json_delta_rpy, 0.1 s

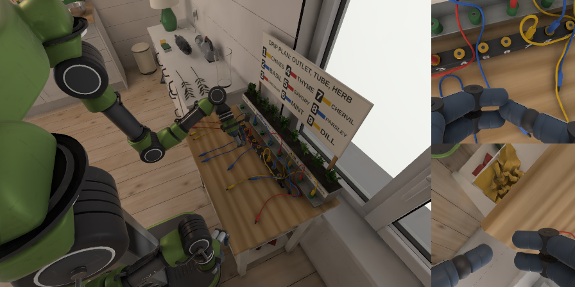R 271 -210 841, 44 22 -87, 52 73 44, 18, tips 0 -18 129, 12 17 130, -12 17 131. L 524 143 891, 38 -16 -91, -36 -93 2, 0, tips 0 5 130, 12 -4 131, -12 -5 130. Base. Camera 243 -390 1608, 18 62 -77, 92 -38 -9

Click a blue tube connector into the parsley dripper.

{"right": {"position": {"x": 0.2, "y": -0.3, "z": -0.2}}, "left": {"position": {"x": 0.4, "y": -24.4, "z": -1.9}, "rotation": {"roll": 1.8, "pitch": 4.4, "yaw": -0.2}, "grip": 0.04, "thumb": {"thumb_x": 0.0, "thumb_y": 6.0, "thumb_z": 0.0}, "index": {"index_x": 0.0, "index_y": -5.9, "index_z": -0.2}, "middle": {"middle_x": 0.0, "middle_y": -6.0, "middle_z": 0.0}}}
